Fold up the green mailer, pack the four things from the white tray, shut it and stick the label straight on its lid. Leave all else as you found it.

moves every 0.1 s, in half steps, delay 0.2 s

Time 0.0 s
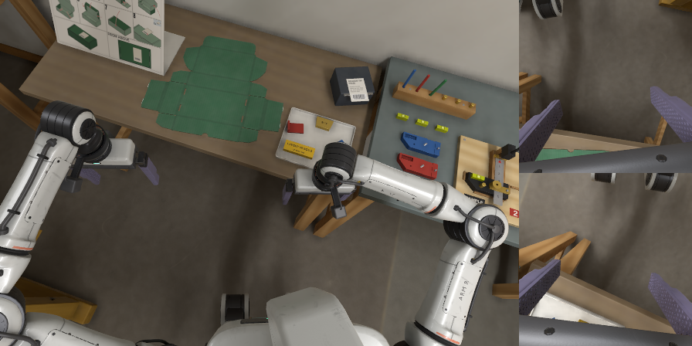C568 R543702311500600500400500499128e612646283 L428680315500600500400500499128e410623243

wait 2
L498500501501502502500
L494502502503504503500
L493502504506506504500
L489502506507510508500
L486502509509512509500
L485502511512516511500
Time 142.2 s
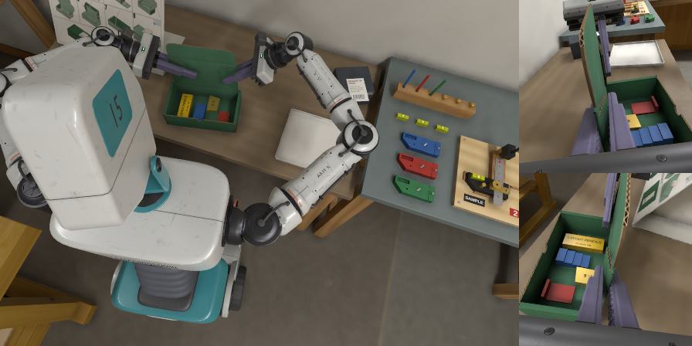C568 R482703410424564507510500600008e566665338 L459700413593534489489499401009e343669368

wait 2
R506498504500502500538
hold
R503498503500504500500
hold
R503500501
hold
R515494499
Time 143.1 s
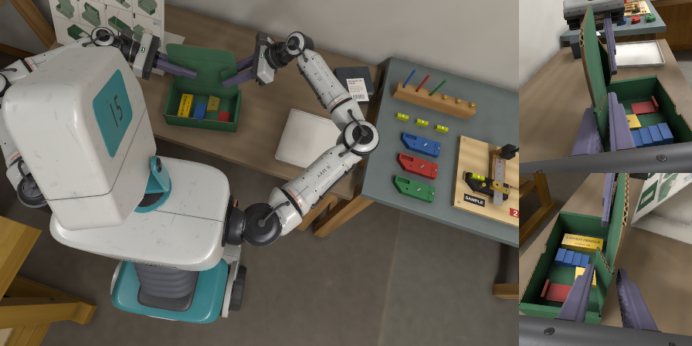C568 R482703410424564508510500599044e566665338 L459700413594534490490500401009e343669368

R539484497
R563470500
R574460501
R560450516
R529442543
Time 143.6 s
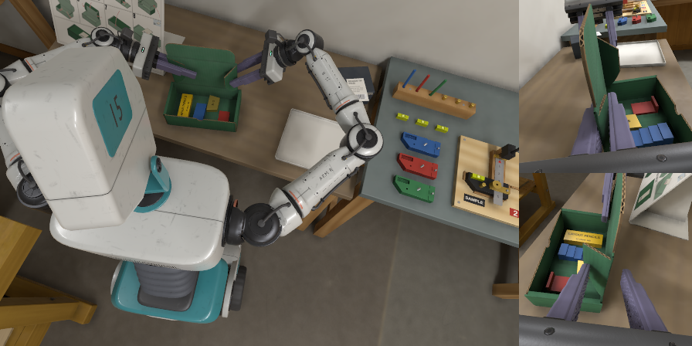C568 R490699410424564508511500599046e569664335 L459700413594534491490500401009e343669367

R488442553
R451448544e448466547
R428456530e451464537
R415466518e458474531
R411472511
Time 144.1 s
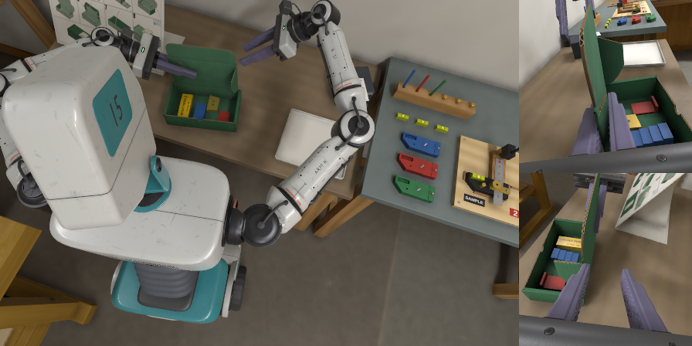C568 R494684420424564508511501599046e560658343 L459700413594534490490500401009e343669367

R408470510
R408472510
R411472511
R426476499
R449486481
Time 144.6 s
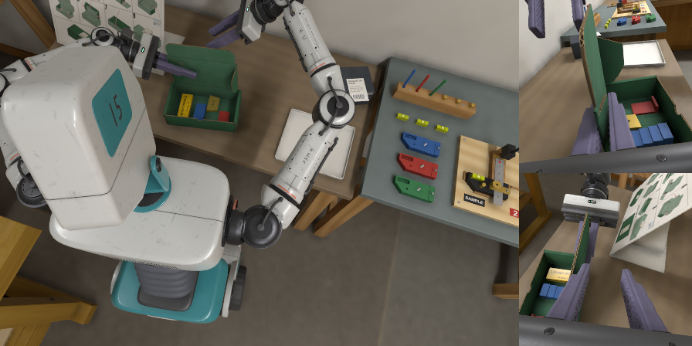C568 R469676423424564508511501599046e548652351 L459700413594534490490500401009e343669368

R472498465
R488508458
R490520457
R492536463e528508484
R492548469
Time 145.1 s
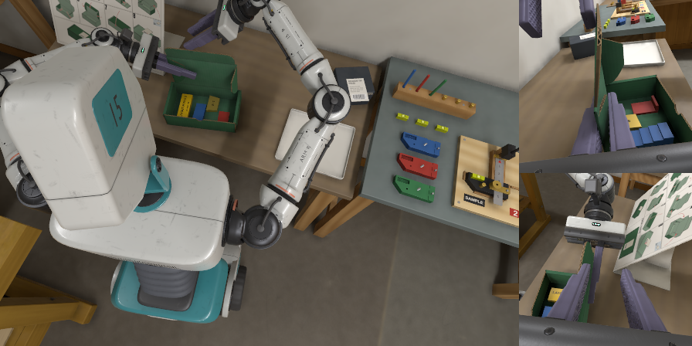C568 R457673418424564509512500599045e547649351 L459700413594534490489502401009e342669367

R494554477
R495552485
R497548492
R502538499
hold
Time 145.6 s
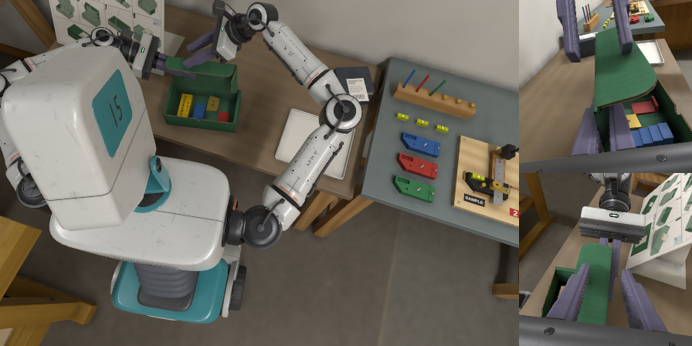C568 R455682411423563509511500599046e553653347 L459700413594534490489501401009e343669368

R503512501
hold
hold
hold
L500500500500500500521
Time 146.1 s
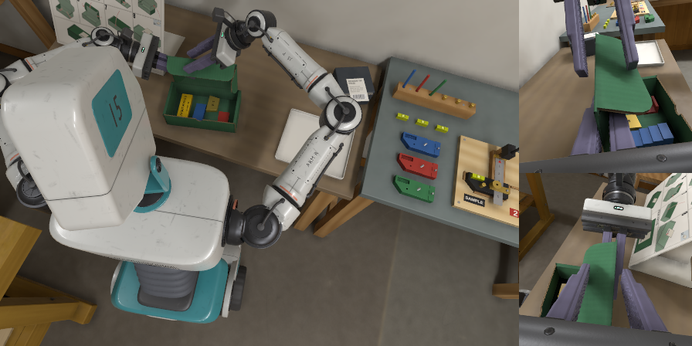C568 R455686411423564508511500599046e554654347 L459700413594534490489500401009e343669368

hold
hold
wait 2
L501500502
L487500504
L460498507
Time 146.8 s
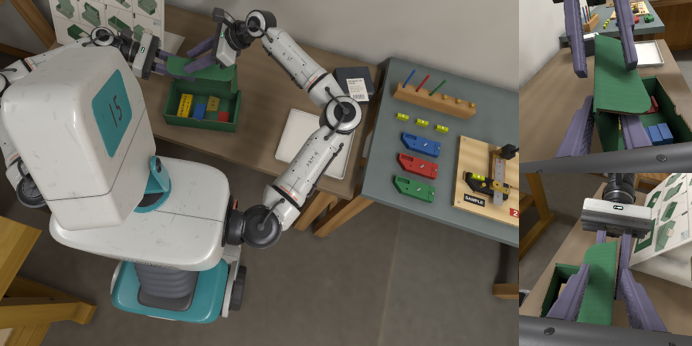C568 R455686411423564508511500599046e554654347 L459700413594534489489500401030e343669368

L432496510e468490473
L411492513e461490467
L402490516
R503506501 L398492515
L418500515502504506500
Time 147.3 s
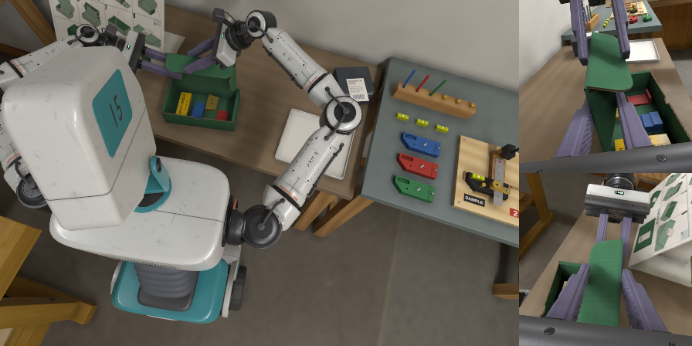C568 R455686411423564508511500599046e554655347 L446699414594534490489500401030e337668363

L454508522503508516500
L484514528504514524500
L503520528505518528500
R503506495499500498497 L513524527506518530500
R501504485 L517524526508516529500
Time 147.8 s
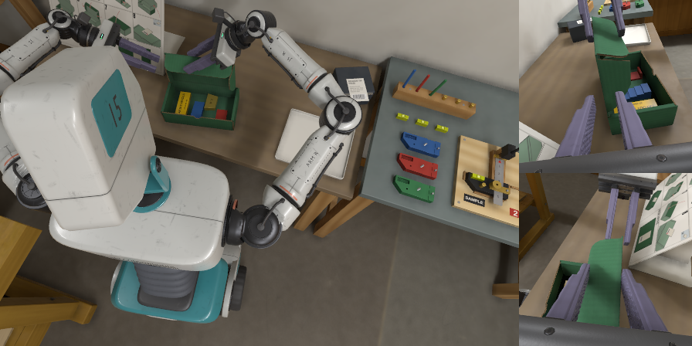C568 R455686411423564508511500599046e554655347 L428700420589543485483501401030e336666362

R499506473 L529530518506514523470
R499508465502500499500 L549540507503508516500
R498516463 L566550495503504509500e539502521
R499522465 L573554486e528510514
R497530467 L571550478e521516512
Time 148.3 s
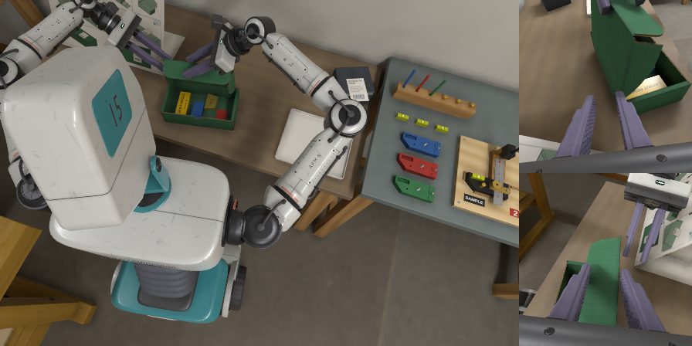C568 R455687405424564509511500599043e557654345 L436708425574563476469500405030e353663374

R498534469502498499500 L562544477e515514508
R499536471506498498500 L549532475
R498540475509500497500 L532520477
R500542481516500497500 L517510482
R500540487524500496500
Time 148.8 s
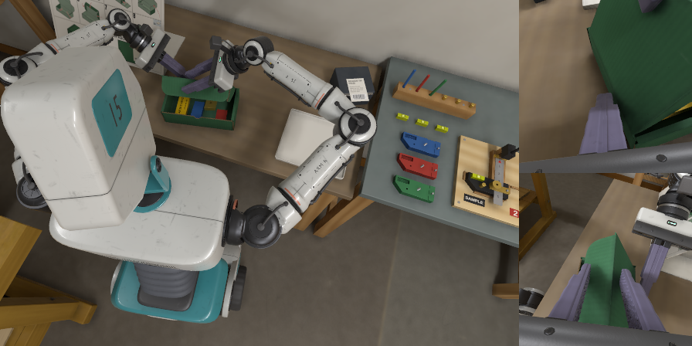C568 R454693396423564510511497599043e562656340 L454720419573565476468500405000e359665377

R501538491532500494500e518490477
R501534497534500495500 L502504493498502501500
R502534499532502496500
R502536499532502496500
R502534499526500496500 L502504493
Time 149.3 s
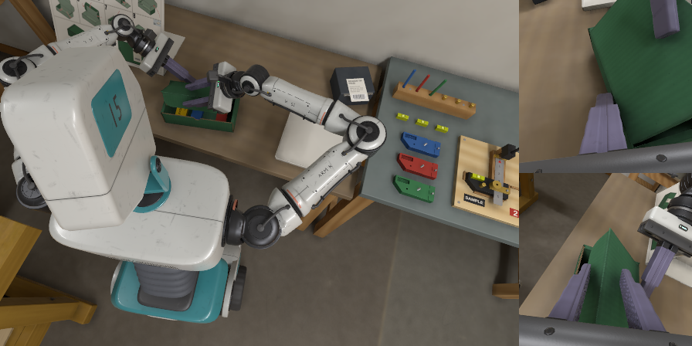C568 R453702392425561525510473596043e567656335 L455721418573564477470501405000e359666377

R502530499
R502522499504500499500
R503516501
R503510503499502498500
hold
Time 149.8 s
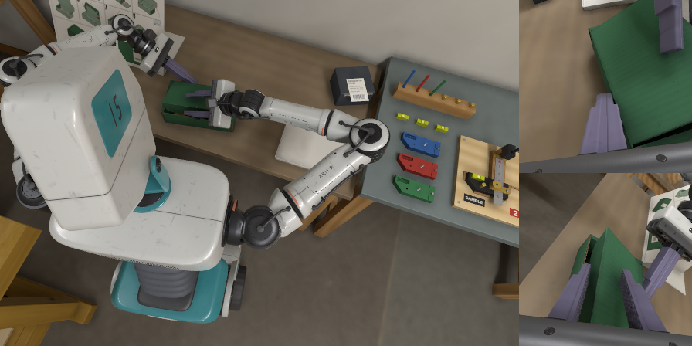C568 R453709390426557536510456589044e569655333 L456721418573564477470501405000e359666377

hold
hold
R508504493487502500531
R513502481475502500500
R513500477469500502500
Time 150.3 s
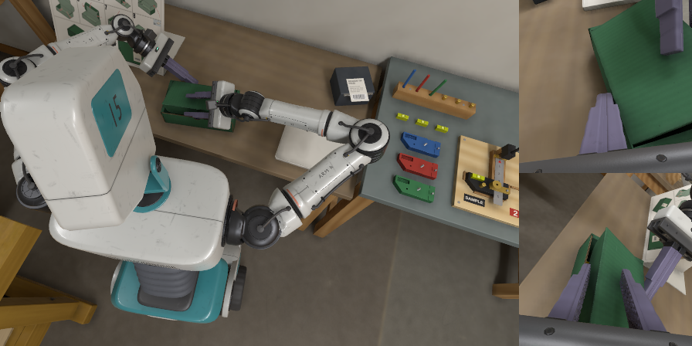C568 R453710389426557536510457590044e569655333 L456721418573564477470501405000e359666377

R509504476467500503500
R503510484472500503500
R501520489473500503500
R499532492479500501500e494514513
R501532496487500500500e493512511
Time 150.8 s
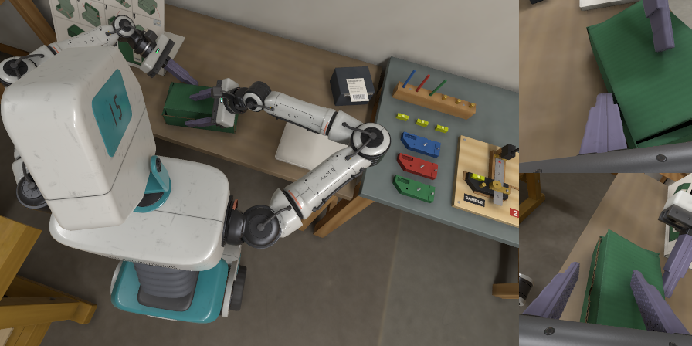C568 R455711384425563520511483598075e570658332 L456722417573564476469500405000e359666377

R499522498494500500500e499508504
R500510500e499502503
hold
hold
L501502502
R501506504 L500500506 B498500500
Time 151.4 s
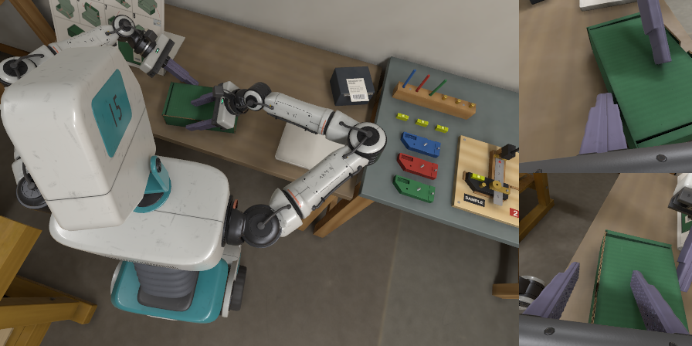C568 R455715383424563515511490599075e569661334 L456722417573564476469500405000e359666377

R503506509 L501500510 B495500500
R503506514 L503500514 B493500500
R504506518 L504500518 B491500500
R503506522 L503500522 B489500500
R504506524 L504500524 B487500500
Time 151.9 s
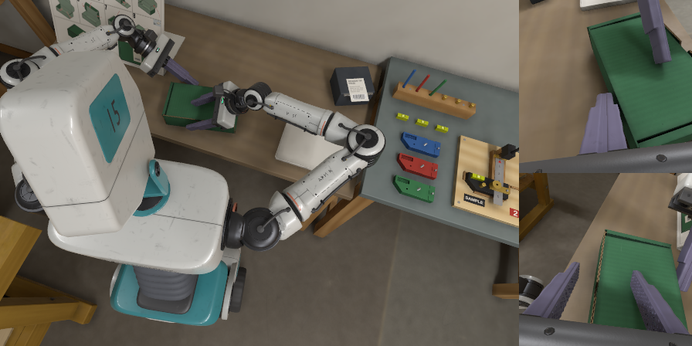C568 R455715383424563515511490599075e568661333 L456722417573564476469500405000e361666376

R504506526 L505500528 B486500500
R505506528 L505502528 B485500500
R506506530 L504502530 B485500500
R506506530 L504500530 B485500500
R506506530 L505500528 B486500500
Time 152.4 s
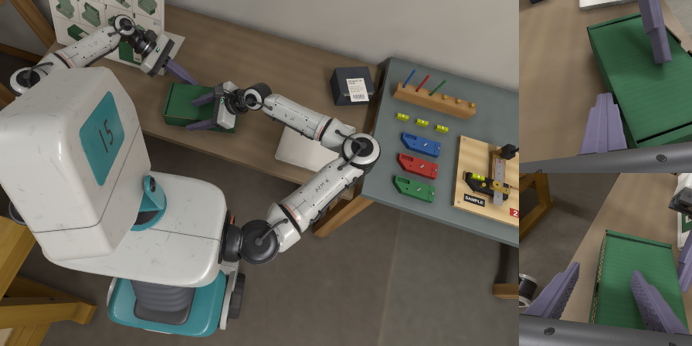C568 R455715383424564515511490599075e566663328 L456722417573564476468500405000e366668371

R504506526 L504500526 B487500500
R504506524 L504500526 B488500500
R503506522 L505502521 B489500500
R504506518 L504502518 B491500500
R503506514 L501500515 B493500500
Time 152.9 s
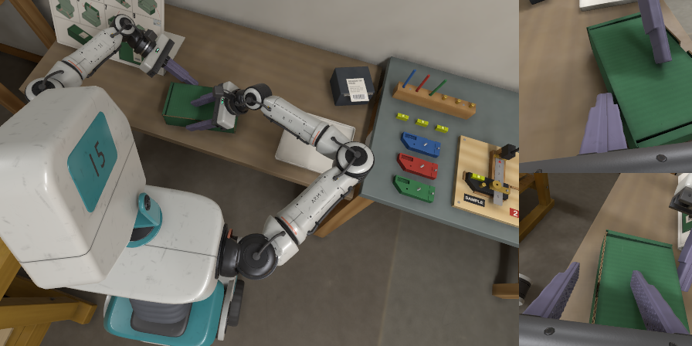C568 R455715383424564515511490599075e562665323 L456721417573564476469500405000e376670365

R501506510 L501500510 B495500500
hold
hold
R504498501500502500500 L501496502
R525484498498508507500 L501474508
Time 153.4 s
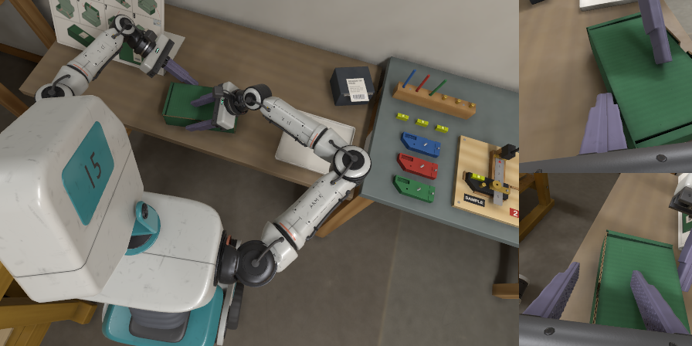C568 R455715383424564515511490599075e560666321 L456721417573564476469500405000e381671363

R549464494494516515500 L500448513
R569450492493522517500 L501430508501496504500
R577446491494524519500 L497428499502492506500
R567454492493522517500 L492446484501490508500
R556468496494516515500 L490468472502486512500
